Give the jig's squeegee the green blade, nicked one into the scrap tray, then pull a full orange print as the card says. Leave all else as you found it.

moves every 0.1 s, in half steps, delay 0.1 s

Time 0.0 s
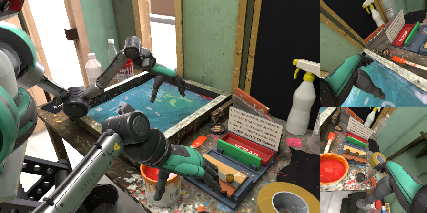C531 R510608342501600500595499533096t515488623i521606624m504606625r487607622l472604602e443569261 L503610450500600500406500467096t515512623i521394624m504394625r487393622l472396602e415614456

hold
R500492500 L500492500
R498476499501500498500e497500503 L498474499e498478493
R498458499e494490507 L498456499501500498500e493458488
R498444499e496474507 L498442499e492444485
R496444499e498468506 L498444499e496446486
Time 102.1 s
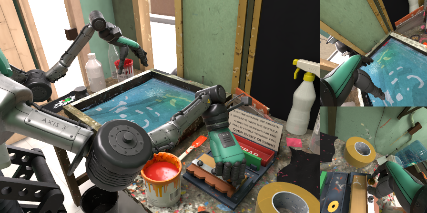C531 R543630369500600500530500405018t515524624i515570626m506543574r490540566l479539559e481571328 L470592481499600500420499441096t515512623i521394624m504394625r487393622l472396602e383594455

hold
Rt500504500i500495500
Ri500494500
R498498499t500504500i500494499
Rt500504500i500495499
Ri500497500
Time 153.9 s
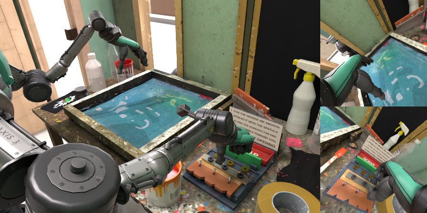C531 R544623380503600506571494570029t518518616i515580620m506544574r490540566l478540559e476557295 L470592481499600500420500441096t515512623i521394624m504394625r487393622l472396602e383594455

Rt499475503i501519501l501499501
Rt498487499i501508499
hold
hold
hold
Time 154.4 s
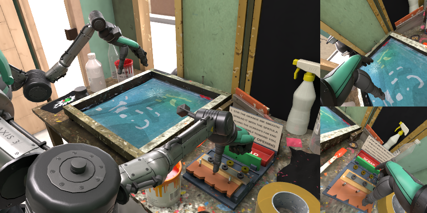C531 R544623380503600506571494570071t515488623i515605624m506544574r490540566l479539560e476557295 L470592481499600500420500441096t515512623i521394624m504394625r487393622l472396602e383594455

Rt500499500
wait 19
R497490497510506509500t500503501i500494501
R494480492517514520500t500509502i500487502
R491472487524522526500t500513501i500483501
R489472486524526530500t500512500i500486500
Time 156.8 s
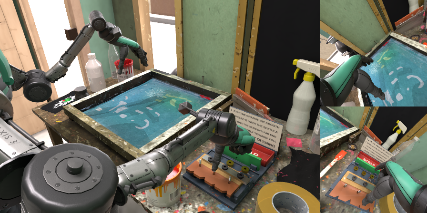C531 R543622380497599512574494567065t516491624i515598625m506544574r490540566l479539560e475556294 L470592481499600500420499441096t515512623i521394624m504394625r487393622l472396602e383594455

R490472485527528535500t499510500i499488500
R490474485528530538500t499511500i499488500
R488476484529534542500t500513500i500488500
R486480483529536544500i500488500
R484484483528538546500t500510500i500488500
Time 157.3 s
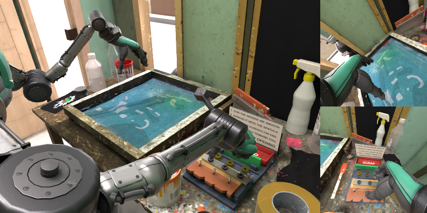C531 R539614377474588540589507544034t515511625i515576625m506544574r490540566l479539560e472551288 L470592481499600500420499441096t515512623i521394624m504394625r487393622l472396602e383594455

R484490483527542550500t500509500i500495500
R482498482528544554500t500510500i500495500
R482506484528546554500i500499500
R480514484525548555500t500503499i501493499m500500499l500500499
R478522481523550557500t500501500i500498500m500500501
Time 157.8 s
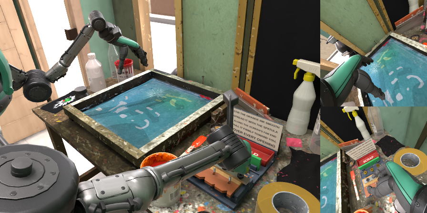C531 R535612374463558573590541514015t515525625i515566626m506544574r490540566l479539560e469547284 L470592481499600500420499441096t515512623i521394624m504394625r487393622l472396602e383594455

R478530483521552556500t500502500m500500501
R477536485519552556500t500507499i500496499m500500499r500500499
R477540487517552555500t500503500i500501500m500500499r500500501l500500501
R477544487517552555500m499500500r500500501
R477546487516552553500m500500501
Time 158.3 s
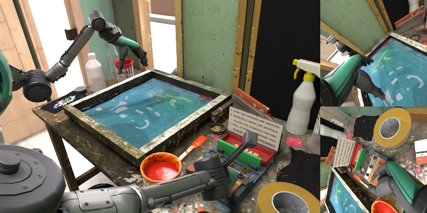C531 R530619371483526595559580489007t515530624i515561625m506543573r490540565l479539559e467544281 L470592481499600500420499441096t515512623i521394624m504394625r487393622l472396602e383594455

R476548489512550550500
R478546491510546545500
R479544492508544542500
R483540493507542540500
R485534494507538533500
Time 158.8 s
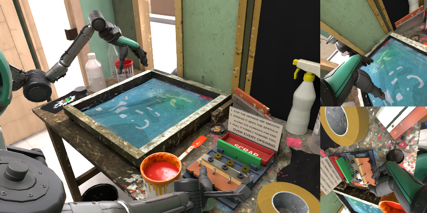C531 R525630368518514597514598483010t515529624i515564625m506544574r490540566l479539560e466546280 L470592481499600500420500441096t515512623i521394624m504394625r487393622l472396602e383594455

R491520495504522520500
R494508498500508508500
R498500499
R500498500500500500500
hold
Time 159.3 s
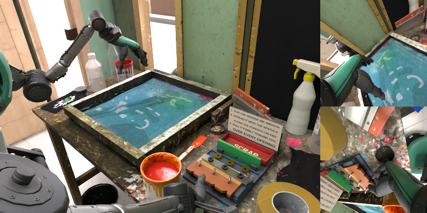C531 R524635367533516593495599485010t515529624i515564625m506544574r490540566l479539560e466547280 L470592481499600500420500441096t515512623i521394624m504394625r487393622l472396602e383594455

hold
hold
R507504504
R514508510
R520510516
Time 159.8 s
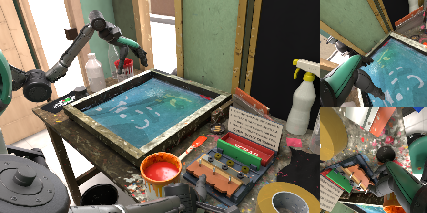C531 R525636367533515593495599486010t515529624i515564625m506544574r490540566l479539560e466547281 L470592481500600500420500441096t515512623i521394624m504394625r487393622l472396602e383594455

R522510519
R520508518
R514502515
R508500507
hold
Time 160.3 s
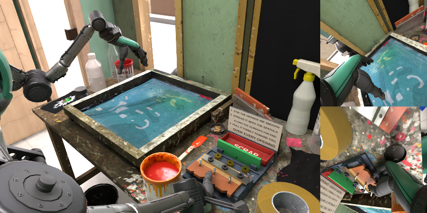C531 R530637372533515593495599486010t515529624i515564625m506544574r490540566l479539560e468553284 L470592481499600500420500441096t515512623i521394624m504394625r487393622l472396602e383594455

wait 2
Rt500506500i500495500
hold
Rt500505500i501495500
Rt500505500i500499500
Rt500504500
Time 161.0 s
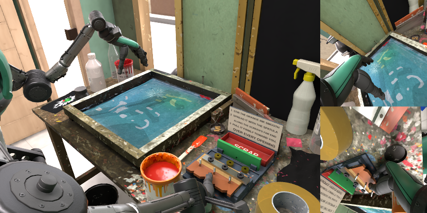C531 R530638372533515593495599486002t515534624i516560626m506543574r490540566l479539560e468553284 L470592481499600500420499441096t515512623i521394624m504394625r487393622l472396602e383594455

Rt500505500
Rt500505500
Rt500505500
Rt501508497i502489497m500500499r500500499l500500499
Rt502516493i504480493m500500497r500500497l501500497
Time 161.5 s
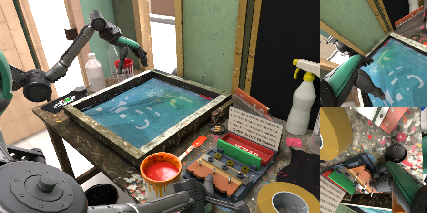C531 R530638372533515593495599486000t515540625i515561626m506544574r490540566l479539560e468553284 L470592481499600500420500441096t515512623i521394624m504394625r487393622l472396602e383594455

Rt503523488i505473488
Rm500500497r500500497l501501497
Rt502524489i503474488m500500497r500500497l501500497
Rm500500497r500500497l501500497
Rm500500497r500500497l500500498
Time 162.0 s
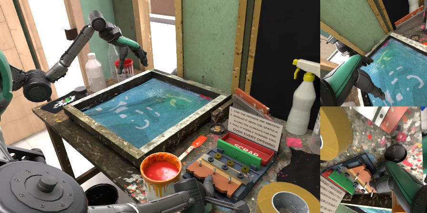C531 R530638372533515593495599486000t516541624i516559625m507544570r490540562l479539556e468553284 L470592481499600500420499441096t515512623i521394624m504394625r487393622l472396602e383594455

Rm500500497r500500497l500500498
hold
R500496500m500500497r500501498l500501498
R500494500
R500488500
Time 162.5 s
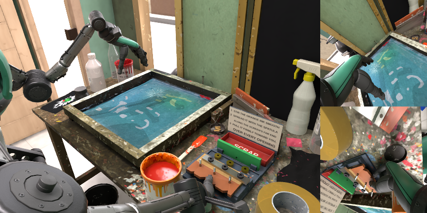C531 R530637372533515593495599486000t516541624i518559626m507544566r490540558l479539553e468553284 L470592481499600500420500441096t515512623i521394624m504394625r487393622l472396602e383594455

R500484500t503524489m500501498r499501499l500501499
R500478500
R500472500
R500466500t504523489i502474488r500501499l500501499
R500462500
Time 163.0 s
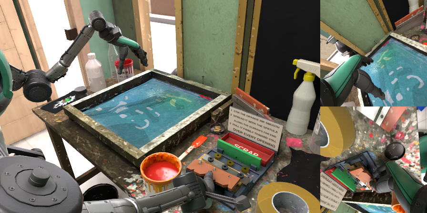C531 R530633372533515593495599486000t515541624i518559626m507545563r490541557l478541551e468550283 L470592481499600500420499441096t515512623i521394624m504394625r487393622l472396602e383594455

R500466500
R499474502
R499484502t505524489r500501500
hold
hold
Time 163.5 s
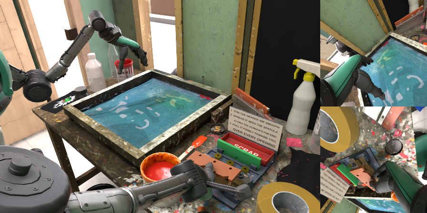C531 R530626372533515593495599486000t515541624i517559626m507545563r490542556l478542551e467545281 L470592481499600500420500441096t515512623i521394624m504394625r487393622l472396602e383594455

hold
hold
hold
R510484507494482484500t506524489
R521468514489464466500
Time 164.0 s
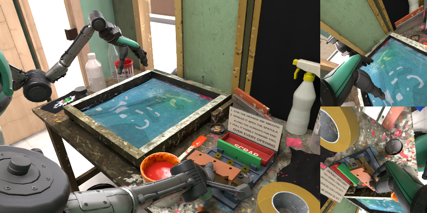C531 R530625372532515593496599485000t515541624i517559626m507545563r490543556l478542550e467545281 L470592481499600500420500441096t515512623i521394624m504394625r487393622l472396602e383594455

R525458520486454454500
R527458523486452450500
R530454526485450445500
R531452528482448440500
R533452531479448436500e516506517
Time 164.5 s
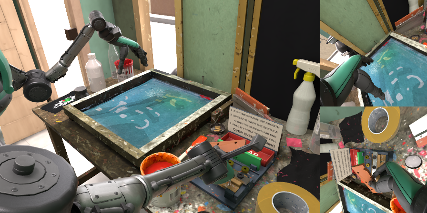C531 R536615378498522598545587481000t518541624i517558625m507545563r490543556l478542550e469546283 L470592481499600500420500441096t515512623i521394624m504394625r487393622l472396602e383594455

R532454532478448433500
R532456534475448430500
R529464536473450429500
R528470538471454429500
R528476538469458428500
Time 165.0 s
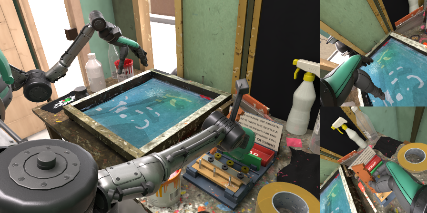C531 R543605386477552582591541500000t518541624i517558625m507545563r490543556l478542550e473549288 L470592481499600500420500441096t515512623i521394624m504394625r487393622l472396602e383594455

R528486538467462428500
R527496537465466427500
R524504538463470428500
R522512538462474432500
R521520535460478436500
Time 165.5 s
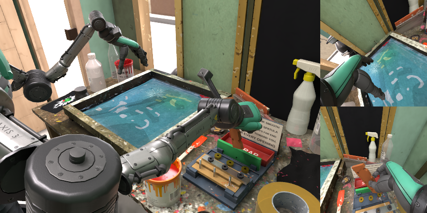C531 R551605395499584554594483528000t518541624i517558625m507545563r490543556l478542550e477554295 L470592481499600500420500441096t515512623i521394624m504394625r487393622l472396602e383594455

R521528533459482440500
R521532533458486444500
R519536533460488446500e507538548
R518536530460492451500
R519534528461494455500
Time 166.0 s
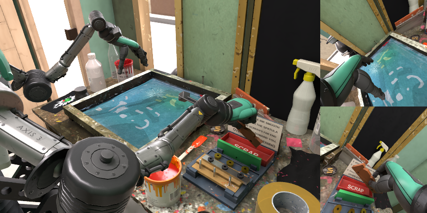C531 R558613403538589523571455554000t518541624i517558625m507545563r490543556l478542550e479563306 L470592481499600500420500441096t515512623i521394624m504394625r487393622l472396602e383594455

R515536525463496462500t502524489
R512532522468498468500
R506518514480500482500
hold
R501498498499500498500
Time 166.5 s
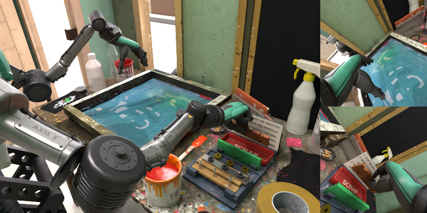C531 R562620408560580502558454568000t517541624i517558625m507545563r490543556l478542550e479571318 L470592481499600500420499441096t515512623i521394624m504394625r487393622l472396602e383594455

hold
hold
hold
hold
R503510503498500501500
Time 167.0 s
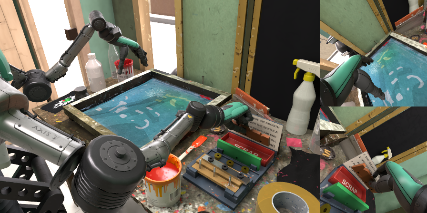C531 R562620408561579502557454568000t517541624i517558625m507545563r490543556l478542550e479571318 L470592481499600500420499441096t515512623i521394624m504394625r487393622l472396602e383594455

R506524508496500501500
R509538511494500500500
R513548514492500500500
R513548514
R509540511496500499500
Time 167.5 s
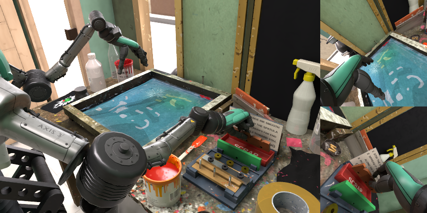C531 R564629410561580498558458570000t517541624i517558625m507545563r490543556l478542550e479574324 L470592481499600500420500441096t515512623i521394624m504394625r487393622l472396602e383594455

R504528507
R503518505500500500500
R502508501
R500502500
hold
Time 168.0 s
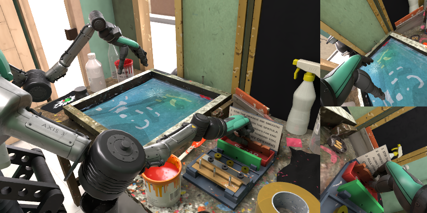C531 R566635411561580497558459571000t517541624i517558625m507545563r490543556l478542550e477577330 L470592481499600500420500441096t515512623i521394624m504394625r487393622l472396602e383594455

hold
R500500500
R500502500
R500504500
R500504500
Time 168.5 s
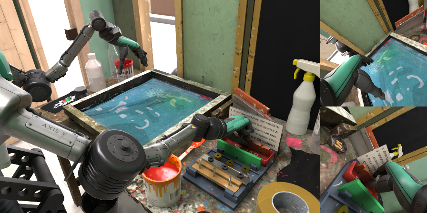C531 R566636411561580497558459571000t517541624i517558625m507545563r490543556l478542550e477577330 L470592481499600500420499441096t515512623i521394624m504394625r487393622l472396602e383594455

R500504500
R499504502
R500504500
R500498500
hold
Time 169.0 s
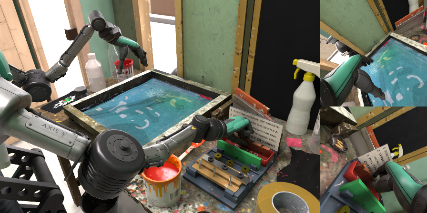C531 R566636411561579497557459571000t517541624i517558625m507545563r490543556l478542550e477578331 L470592481500600500420500441096t515512623i521394624m504394625r487393622l472396602e383594455

hold
hold
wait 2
Rt502518493i502480492
R500498500t501506498i501493498
R500496500t500499500i501501500
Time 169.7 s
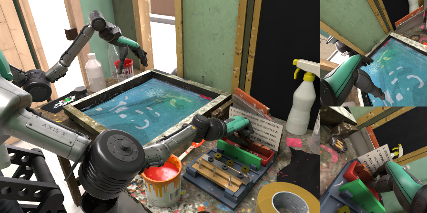C531 R566636411561580497558459571000t517540624i516558625m507545563r490543556l478542550e477578331 L470592481499600500420499441096t515512623i521394624m504394625r487393622l472396602e383594455

Ri501501500
R498496499t500499500i500502500
Rt500499500i500502500
Rt500497500i500503500
hold
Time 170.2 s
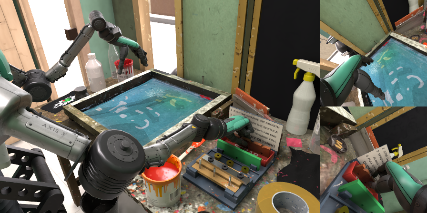C531 R566636411561579497558459571000t517538624i517561626m507545563r490543556l478542550e477577330 L470592481499600500420500441096t515512623i521394624m504394625r487393622l472396602e383594455

Rt499497500i499500500m500499504r500499502l500499501
R499496498t499494500i499502500m500500506r500500504l501498505
R497488497t499494500i499501500m500500506r500499504l500498504
R492474491t499496500m500500503r500497504l500500504
R486462485t499498500i499500500m500500502r500498504l500499504
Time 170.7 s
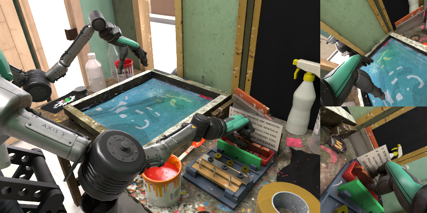C531 R566635411561579497557459571008t516531624i516564626m507544568r490542560l478540554e477577329 L470592481499600500420499441096t515512623i521394624m504394625r487393622l472396602e383594455

R478458477494500507500m500500502r500499505l501499504
R471460471489500517500
R470476468479500527500m500500502l501500502
R469498470476500532500m500500502
R477512481479500527500
